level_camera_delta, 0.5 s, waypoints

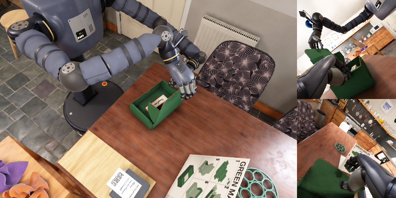R 172 579 423, 9 99 -10, 68 -14 -72, 44, tips 15 17 124, 21 76 125, 4 76 125, -12 77 121, -28 79 109. L 174 781 609, -50 70 -52, 50 72 49, 0, tips 15 -42 124, 21 -52 126, 4 -56 126, -13 -47 122, -27 -49 109. Base. Camera 1612, 5 84 54, 100 -6 0

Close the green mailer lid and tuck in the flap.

R497502503500500500480t500510500i500486500m500487500r500487500l500488500 L500511499503499500500t501496499i500506498m501505500r500500500l500500500 B500500500
